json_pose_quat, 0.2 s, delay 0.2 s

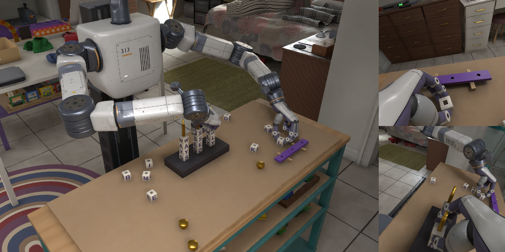R 481 -1 935, -40 0 -92, -1 100 0, 19, tips 15 28 124, 24 63 125, 6 62 125, -10 43 56, -22 42 51. L 632 291 836, 12 -39 -91, -96 -29 0, 19, tips 15 -29 124, 23 -62 125, 6 -63 125, -9 -40 62, -21 -39 55. Base. Camera 1189 -668 1564, -63 56 -53, 67 74 -1
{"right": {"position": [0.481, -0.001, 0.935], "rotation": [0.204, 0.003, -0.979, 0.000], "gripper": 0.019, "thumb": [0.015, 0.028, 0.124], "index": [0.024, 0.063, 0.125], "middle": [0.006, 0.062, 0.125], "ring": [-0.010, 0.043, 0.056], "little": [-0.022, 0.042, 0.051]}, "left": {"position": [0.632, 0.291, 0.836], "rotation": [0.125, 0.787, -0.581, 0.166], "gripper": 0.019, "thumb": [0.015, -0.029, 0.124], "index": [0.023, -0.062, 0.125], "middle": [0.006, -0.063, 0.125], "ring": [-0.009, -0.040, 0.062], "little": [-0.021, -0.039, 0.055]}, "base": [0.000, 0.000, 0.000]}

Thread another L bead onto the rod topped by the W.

{"right": {"position": [0.488, -0.001, 0.938], "rotation": [0.202, 0.003, -0.979, 0.000], "gripper": 0.030, "thumb": [0.015, 0.023, 0.124], "index": [0.024, 0.068, 0.125], "middle": [0.007, 0.068, 0.125], "ring": [-0.011, 0.042, 0.056]}, "left": {"position": [0.625, 0.268, 0.881], "rotation": [0.134, 0.753, -0.624, 0.161], "gripper": 0.004, "thumb": [0.017, -0.050, 0.117], "index": [0.022, -0.052, 0.122], "middle": [0.006, -0.054, 0.121], "ring": [-0.010, -0.041, 0.057], "little": [-0.021, -0.039, 0.052]}}
